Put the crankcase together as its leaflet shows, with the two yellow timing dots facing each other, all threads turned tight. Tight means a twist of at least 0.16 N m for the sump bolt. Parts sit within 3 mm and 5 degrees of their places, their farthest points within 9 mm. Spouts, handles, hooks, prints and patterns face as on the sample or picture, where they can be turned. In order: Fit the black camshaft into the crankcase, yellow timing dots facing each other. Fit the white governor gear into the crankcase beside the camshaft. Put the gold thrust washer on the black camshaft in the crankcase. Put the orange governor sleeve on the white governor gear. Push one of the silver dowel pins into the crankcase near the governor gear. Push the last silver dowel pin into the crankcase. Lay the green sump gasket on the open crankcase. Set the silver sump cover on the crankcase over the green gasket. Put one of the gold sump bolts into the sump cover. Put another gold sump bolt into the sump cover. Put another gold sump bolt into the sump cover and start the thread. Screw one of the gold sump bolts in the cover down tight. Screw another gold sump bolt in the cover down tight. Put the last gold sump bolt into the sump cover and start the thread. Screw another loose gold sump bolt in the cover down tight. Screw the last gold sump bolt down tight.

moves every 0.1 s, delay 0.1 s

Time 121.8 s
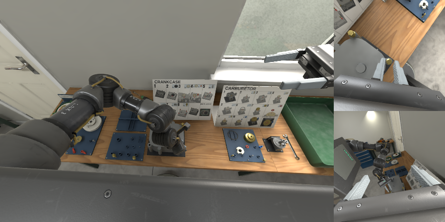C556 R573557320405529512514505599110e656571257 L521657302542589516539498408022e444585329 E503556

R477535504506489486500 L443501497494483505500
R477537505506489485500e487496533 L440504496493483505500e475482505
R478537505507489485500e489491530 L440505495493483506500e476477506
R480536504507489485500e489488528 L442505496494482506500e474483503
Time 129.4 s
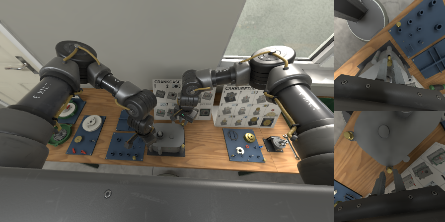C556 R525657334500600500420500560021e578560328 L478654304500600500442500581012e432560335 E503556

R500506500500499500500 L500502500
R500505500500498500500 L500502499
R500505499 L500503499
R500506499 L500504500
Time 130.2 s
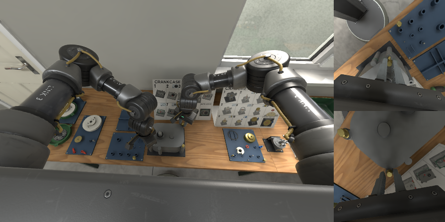C556 R525662334500600500418500557021e578563327 L478657304500600500442500581012e432563335 E503556

L500506500
L500506500
L500506500
L500506500
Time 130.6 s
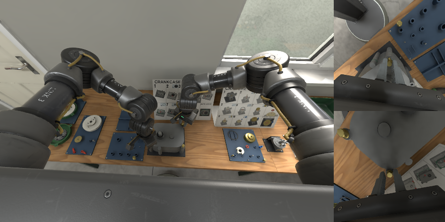C556 R525662334500600500418500557021e578563327 L478660304500600500442500581012e432566334 E503556

L500506500
L500505500
L500505500
L500506500
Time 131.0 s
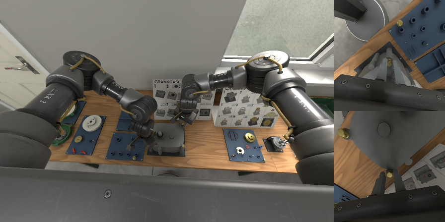C556 R525662334500600500418500557021e578563327 L478662304500600499442500581012e432567334 E503556

L500500500
hold
hold
hold
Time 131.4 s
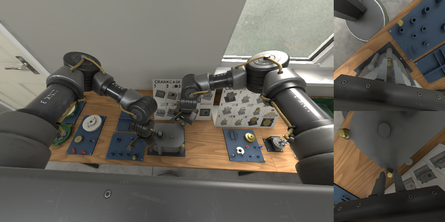C556 R525662334500600500418500557021e578563327 L478662304500600499442500581012e432568334 E503556

hold
hold
R500500500500501500479 L500500500500501500500
R500500500500503500500 L500500500500503499500
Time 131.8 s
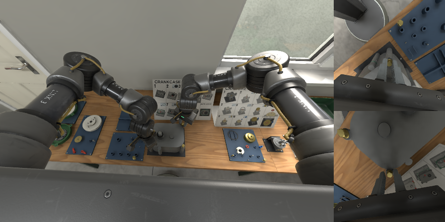C556 R525662334500600500418500557021e578563327 L478662304500600499442500581012e432568334 E503556

R500500500500506500500 L500500500500506499500
R500500500500511500500 L500500500500511500500
R500500500500523500500 L500500500500523500500
R500500500500536500500 L500500500500536500500
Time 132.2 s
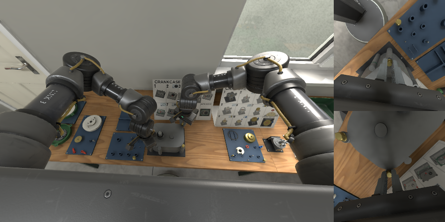C556 R525662334500600500426500567012e578565327 L478662304500600499453501588012e431568334 E503556

R500500500500547500500 L500500500500547500500
R501500500500553500500 L500500500500553500500e503493502
R501500499500557500500e502504499 L500500500500556499500
R501500499500558500500 L500500500500557499500
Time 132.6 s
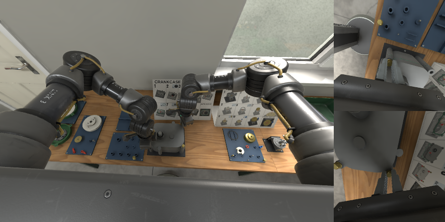C556 R525662334500600500486500599012e580568326 L478662304500600499520501598012e433566334 E503556

R501500499500557500500e498497501 L500500499500557499500
R501500499500557500500 L500500499500557500500
R501500499500556500500e500500500 L500500499500557500500
R501500499500554500500e498497501 L500500499500554499500
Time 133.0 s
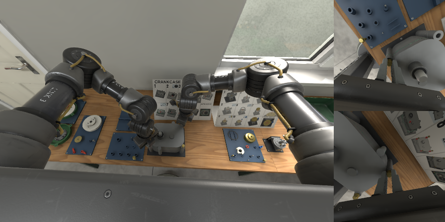C556 R525662334500600500563500578012e580568326 L478662304500600499585501553012e434564334 E503556

R501500499500542500500 L500500499500542499500
R500500499499528500500 L500500499500528500500
R500500499499520500500 L500500499500521500500
R500500499500519500500 L500500499500519500500
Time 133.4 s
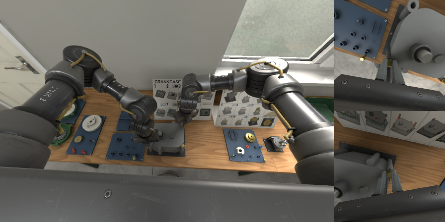C556 R525662334500600500594500533012e580569326 L478662304500600499600500501012e434564335 E503556

R500500499500519500500e497496501 L500500499500519500500
R500500499500521500500e496492502 L500500499500522499500
R500500499500534500500 L500500499500534499500e501495501
R500500499500545500500e499502500 L499500499500545499500
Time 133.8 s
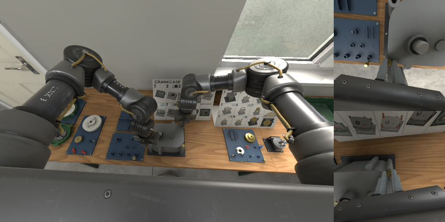C556 R525662334500600500600500503012e579568326 L478662304500600499595499470012e434563335 E503556

R500500499500540500500e497497501 L499500499500540500500
R500500499500528500500 L499500499500528500500
R500500499500521500500 L499500499500520500500
R500500499500519500500 L499500499500519500500
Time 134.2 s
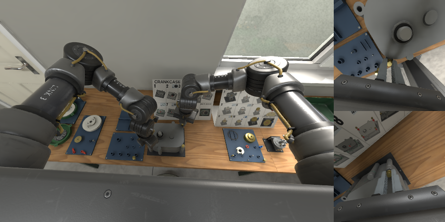C556 R525662334500600500590500457012e579567326 L478662304500600499571499430012e435562335 E503556

R500500499500518500500 L499500499500519500500
R500500499499521500500e499501500 L499500499500521500500
R500500499499534500500e498496501 L499500499500534499500
R500500499500545500500 L499500499500546499500
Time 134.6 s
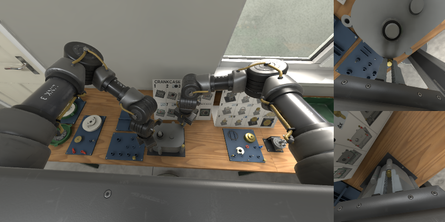C556 R525662334500600500570500429012e579568326 L478662304500600499543499410012e436561335 E503556

R500500499500540500500 L499500499500540500500
R500500499500528500500e500500500 L499500500500528500500
R500500499500521500500e496492502 L499500500500521500500
R500500499500519499500 L499500500500519500500
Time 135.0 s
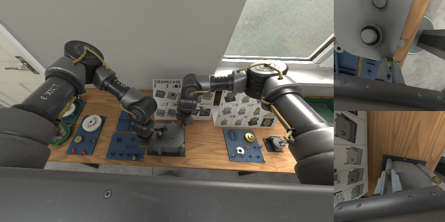C556 R525663334500600500530500405012e580569326 L478662304500600499496499400012e436560335 E503556

R500500499500519500500 L499500500500519500500
R500500499500521500500 L499500500500521500500e503496500
R500500499499534500500e500500500 L499500500501533500500
R500500499499548500500e498497501 L499500500501547500500
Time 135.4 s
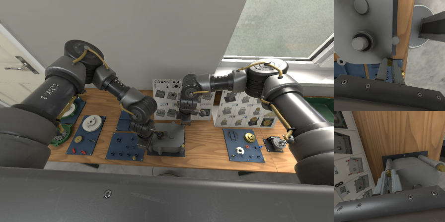C556 R525663334500600500496500400012e579569326 L478663304500600499463499407012e437559335 E503556

R500500499500555500500 L499500500500556499500
R500500499500555500500e500500500 L499500500500556500500
R500500499499551500500 L499500500500551500500
R500500500499544500500 L499500500500544500500
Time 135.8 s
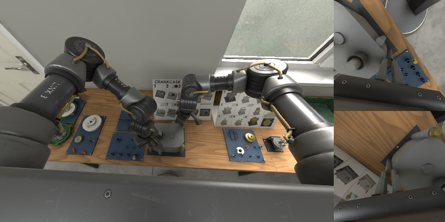C556 R525663334500600500428500431012e579568326 L478662304500600499409500459012e438558335 E503556

R500500500500527500500 L499500500500527500500
R500500500500510500500
hold
hold
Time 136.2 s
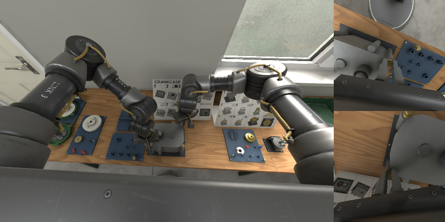C556 R525663334500600500409500458012e580570326 L478662304500600499400500490012e438557335 E503556

R500500500500500500510 L500500500501500500510
R500500500500497500509 L500500500501497500509
R500500500500482500500e497493502 L500500500500483500500
R500500500500465500500 L500500500500466500500e499501500
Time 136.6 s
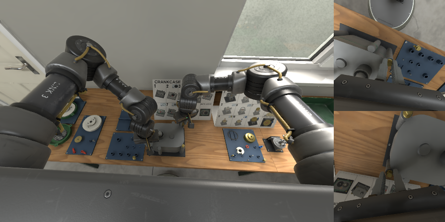C556 R525663334500600500411500454021e580569326 L478662304500600499401500486021e439558335 E503556

R499499500500452500500 L500500500500452500500
R499500499500446500500 L500500500500445500500
R500500499500443500500 L500500500500442500500e496504500
R500500500500442500500e493485503 L500500500500442500500
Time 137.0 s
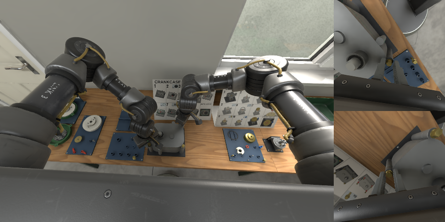C556 R525663334500600500452500412021e578566327 L478663304500600499426500433021e438559335 E503556

R500499500500441500500 L500500500500442500500
R500499500500442500500 L500500500500442500500
R500500500500442500500 L500500500500442500500
R500500500500442500500e492485502 L500500500500442500500e498502500
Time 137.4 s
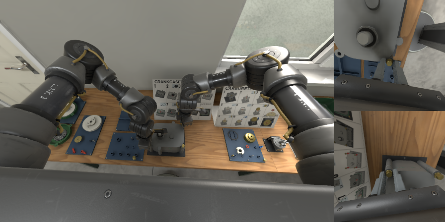C556 R525663334500600500533500406021e576560328 L478662304501600500500500400021e436560335 E503556

R500500500500442500500 L500500499499442501500
R500499500500442500500 L500499500499442501500
R500500500500442500500e499496500 L500500500500442500500
R500500500500442500500 L500500500500441500500
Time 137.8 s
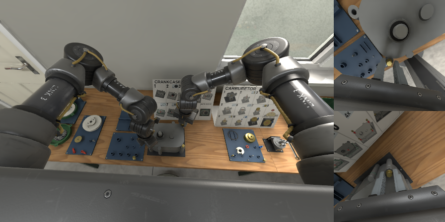C556 R525663334500600500592500461021e572555328 L478662304500600499574499432021e435562335 E503556

R500500500500442500500e501500500 L500500499500442500500e500503499
R500499500500441500500 L500500500500442501500
R501500499500442500500e501500500 L500500500500442501500
R500500500500443500500e502505500 L500500500500442500500
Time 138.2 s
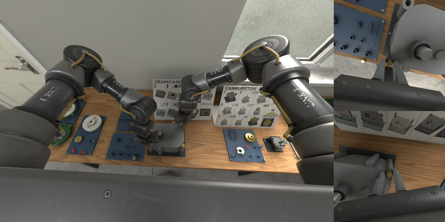C556 R525663334500600500590500543021e572554328 L478662304500600500600500510021e434564335 E503556

R500500500500442500500e502504500 L500500500500442500500
R500500500500442500500e501501500 L500500500499442500500
R500500500500442500500e500499500 L500499500499442500500
R500500499500442500500e501501500 L500500499500442500500
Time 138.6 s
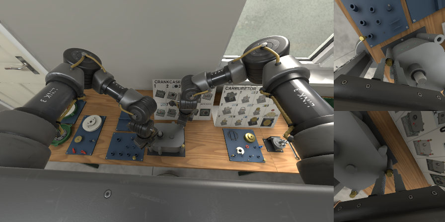C556 R525663334500600500519500598021e572554328 L478662304501600499551500586021e432566334 E503556

R500499500500441500500e500498500 L500500499500441501500
R500500500500443500500e500500500 L500500500500443501500
R500500500500448500500e501501500 L501500501500448500500
R500500500500456500500 L500500500500456500500
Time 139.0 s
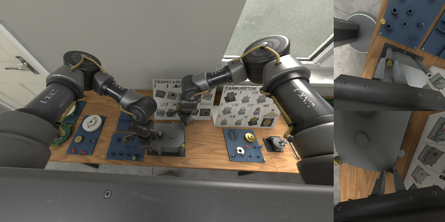C556 R525663334500600500441500581021e573555328 L478663304500600500471500596021e432568334 E503556

R500500500500473500500 L500500500500473500500
hold
L500500499500498500500
R500500500500500500500
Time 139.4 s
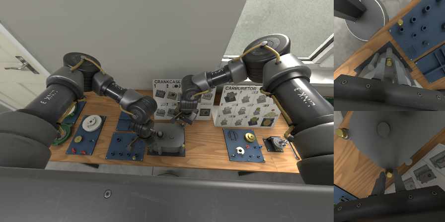C556 R525663334500600500418500557021e572553329 L478662304500600500442500581021e432568334 E503556

hold
L500500500
R500500499500501500479 L500500500500501500479
R500499499500502500500 L500500500500502500500
R501499500500505500500 L500500500500505500500
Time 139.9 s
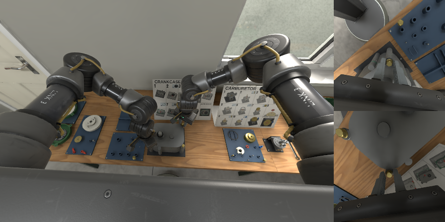C556 R525663334500600500419500558017e572553328 L478662304500600500442500582016e432568334 E503556

R501500500500507500500 L500500500500508500500
R501500500500516499500 L500500500500516500500
R501500500500530500500 L500500500500529500500
R501500500500542500500 L500500500500542500500e501496501
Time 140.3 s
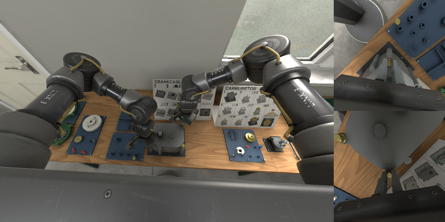C556 R525663334500600500430500571012e573555328 L478662304500600500458500591012e432568334 E503556

R501500500500551500500 L500500500500551500500
R501500500500555500500 L500500500500555500500
R501500500500557500500 L500500500500557500500e503495501
R501500499500557500500 L500500500500557499500
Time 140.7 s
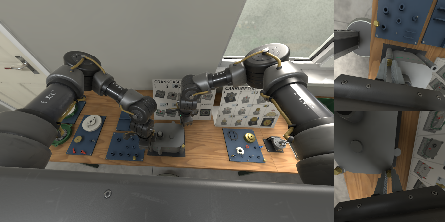C556 R525663334500600500495500600012e576561328 L478663304500600499529501596012e433567334 E503556

R501500499500558500500 L500500500500558499500
R501500499500557500500 L500500500501557500500e503496501
R501500499500557500500 L500500500501557500500
R501500499500558500500 L500500500501557500500e505494501
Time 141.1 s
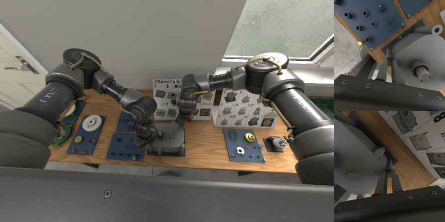C556 R525663334500600500563500578012e578565327 L478663304500600499585500553012e433565334 E503556

R501500499500557500500e504509498 L500500500501557499500
R501500499500557500500e501500500 L500500500501557499500
R500500498500557500500 L500500499500557500500
R500500498500549500500e502502499 L500500499500549500500
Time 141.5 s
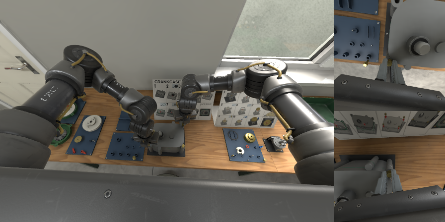C556 R525663334500600500600500507012e579568326 L478662304501600500596499473012e434563335 E503556

R500500498500534500500e498496501 L500500500500535500500
R500500498500524500500 L500500500500524500500
R500500498500520500500 L499500500500520500500
R500500499499519500500e500500500 L499500500500519500500
